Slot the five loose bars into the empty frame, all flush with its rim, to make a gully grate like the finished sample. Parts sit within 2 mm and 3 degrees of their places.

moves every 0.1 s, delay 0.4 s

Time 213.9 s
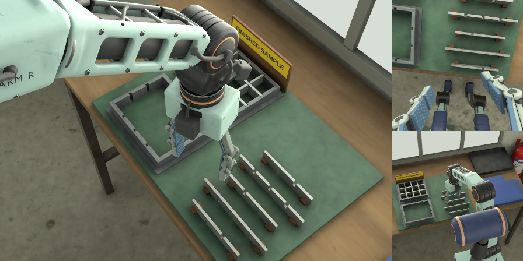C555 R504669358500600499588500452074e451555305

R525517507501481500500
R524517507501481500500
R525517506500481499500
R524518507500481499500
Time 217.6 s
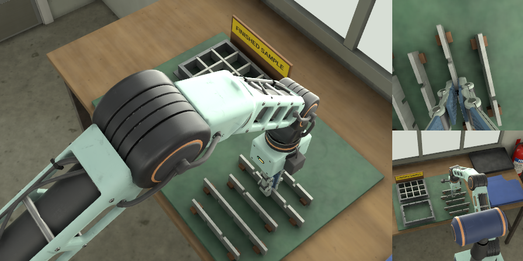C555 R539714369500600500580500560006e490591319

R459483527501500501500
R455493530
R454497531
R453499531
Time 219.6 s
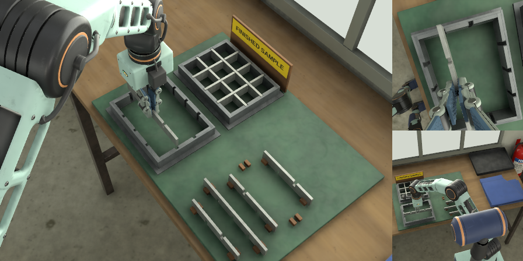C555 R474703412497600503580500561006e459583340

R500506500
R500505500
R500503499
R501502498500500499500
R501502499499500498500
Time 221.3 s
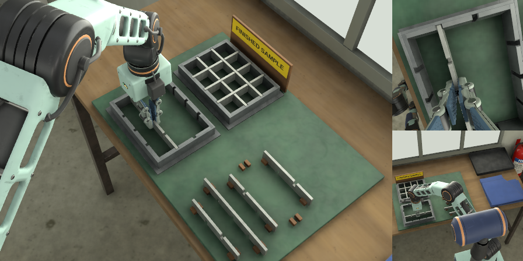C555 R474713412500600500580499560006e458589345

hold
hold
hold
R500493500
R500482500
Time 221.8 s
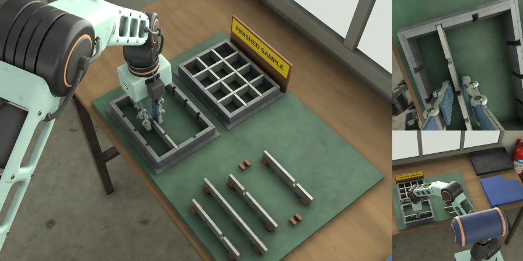C555 R474714412500600500580500560025e458589345

R506472494
R518469483
R529474474
R536484467e512484477
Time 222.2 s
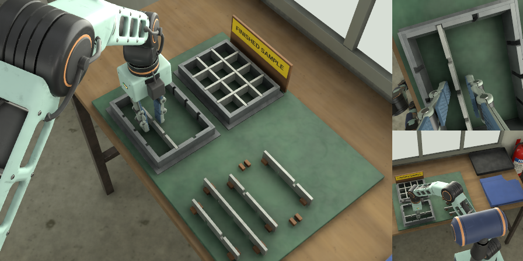C555 R474713412500600500580500560030e458588345

R540493464499500501500e515489479
R541498463
R542500463
R541501463
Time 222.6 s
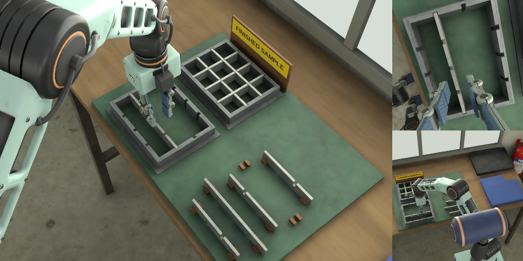C555 R481700406501600501580499560030e460579337

R541502463
R541503463
R541505463
R540509463
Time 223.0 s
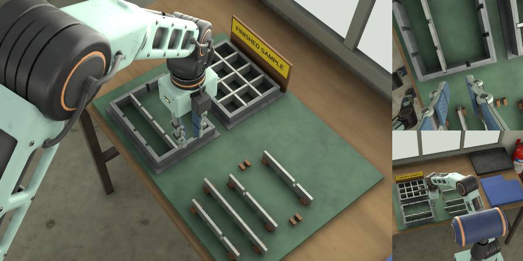C555 R499699390500600500580500561030e467575327

R535512469
R526513477
R515511486
R508507493
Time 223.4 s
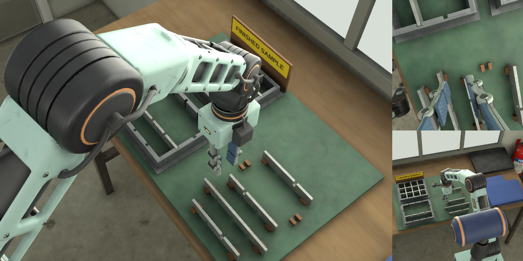C555 R517700373500600500580500561030e476575318

R503504498
hold
hold
hold
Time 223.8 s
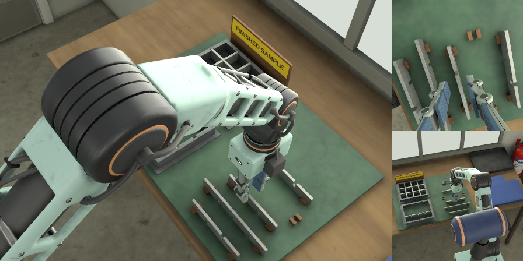C555 R528705362500600500580500561030e482578314

R499508500
R499516500
R500519500
R500517500
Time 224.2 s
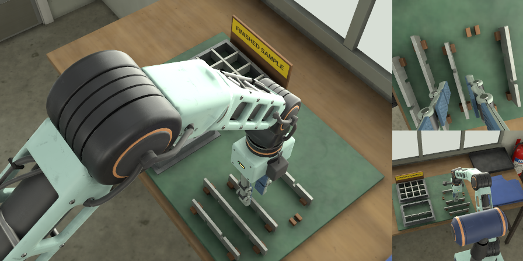C555 R529706362500600500580500561030e483579314

R500510500
hold
hold
hold
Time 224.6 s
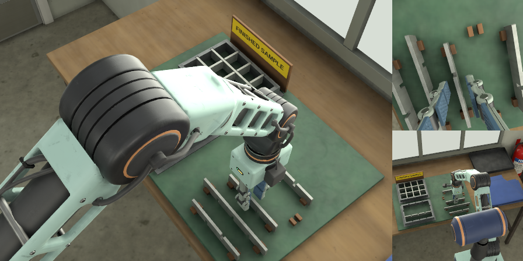C555 R529713362500600500580500561030e485582315

hold
R500500500500500500470
hold
hold
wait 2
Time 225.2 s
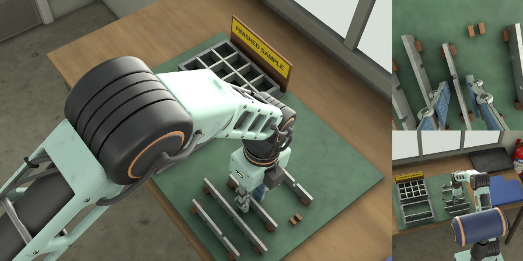C555 R529714362500600500580500561030e485583316

hold
hold
hold
R500494500
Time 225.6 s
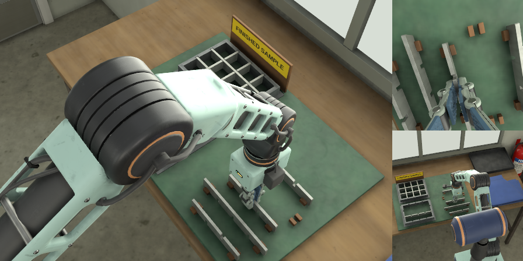C555 R529714362500600500580500561006e485583316

R500485500
R498476502500504500500
R495470506501512500500
R490473512501517500500
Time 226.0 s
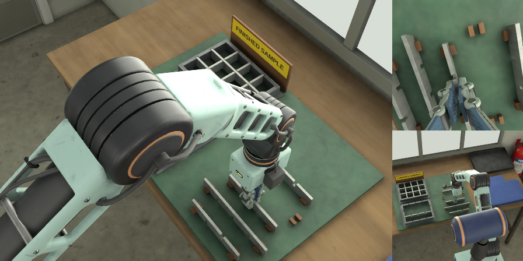C555 R529714362500600500580500561005e485583316

R484480517500519500500
R479487522500519500500
R478491524501518500500
R478494524501519500500
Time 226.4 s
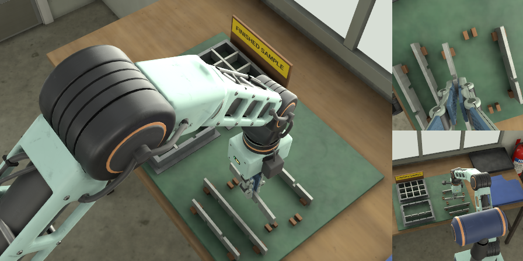C555 R527703364500600501586499551005e482578314

R477498525501519500500
R477499525501518500500
R477499525501518500500
R477500524501519500500
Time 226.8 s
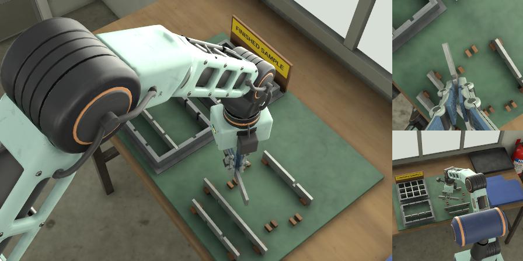C555 R518698373501600502597499524005e474574319

R477500525501519500500
R477500525501519500500
R477500524501519500500
R477500524501519500500
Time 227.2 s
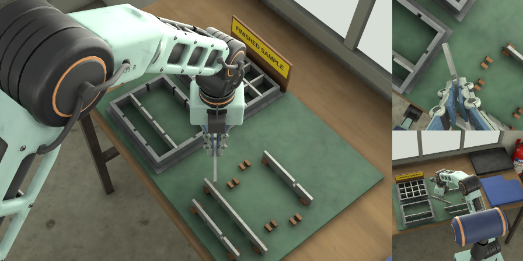C555 R508698384501600503600499495005e467574326

R477500525501519500500
R477501524501518500500
R477502524501518500500
R477503524501519500500
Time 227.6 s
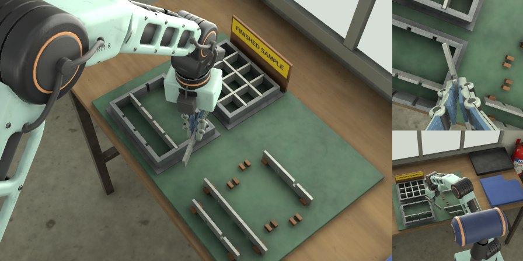C555 R498698395502600503594499466005e460576333

R477505525501519500500
R480507522501517500500
R484508517501514500500
R489507511501510500500e487508510
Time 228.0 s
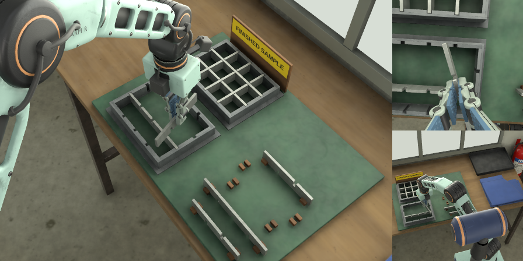C555 R489699404503600503583500444005e453578339

R495504506501506500500e491505506
R498501502e497502503
R500500500500501500500e500500501
Re501500500
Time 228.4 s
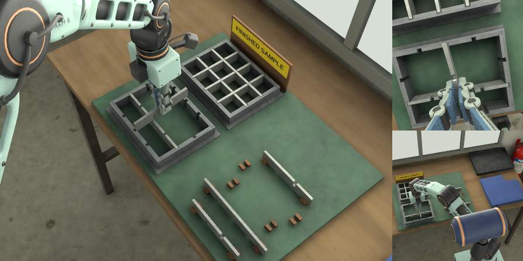C555 R480703415504600503564500423005e446583346

hold
hold
R501500500
R502502500499500500500
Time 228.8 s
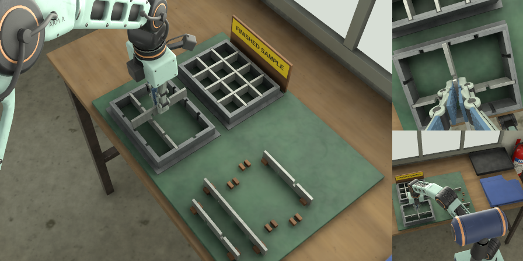C555 R479704416504600503561500420005e444585348

R501503500
R500503500
R500503500
R500504500
R499503499
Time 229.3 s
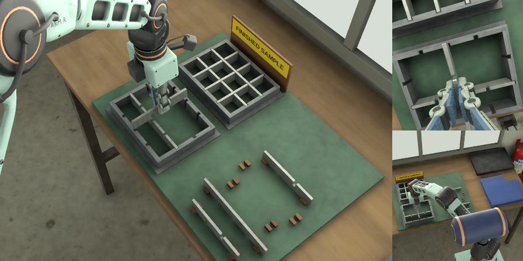C555 R480704416504600503560500420005e444585348

R499502499
R499502500499500502500
R500504500497500505500
R501509500
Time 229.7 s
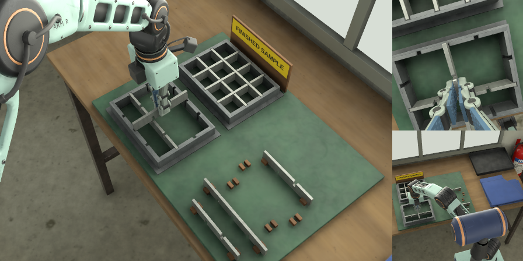C555 R480706416504600502560500420005e445587349

R501513500
R500512500
R500510500
R500506500
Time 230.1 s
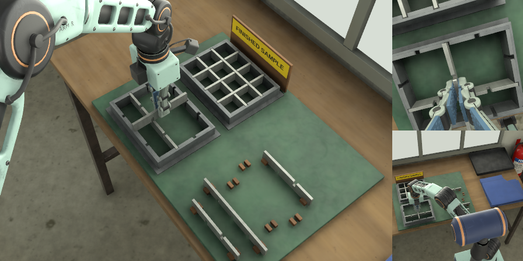C555 R480707416500600500560500420005e447589350

hold
hold
R501501500500500500524
hold
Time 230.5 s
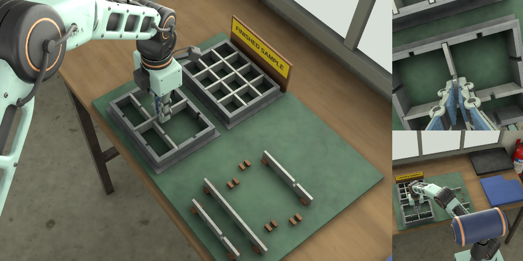C555 R480713416499600500560500420005e448592352

R500501500
hold
hold
hold
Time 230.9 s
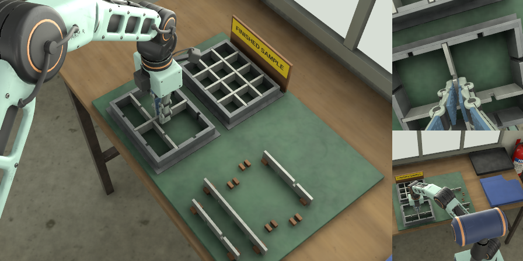C555 R480713416499600500560500420008e448592352

R500498500
R500488500
R502477499500501500500
R508472495500508500500
R515474491499515500500
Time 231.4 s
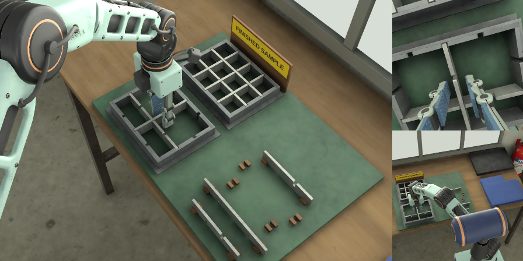C555 R480714416499600500560500420030e448593352

R523480487499519500500
R529488484500520500500
R531493482500519500500
R531496482500519500500
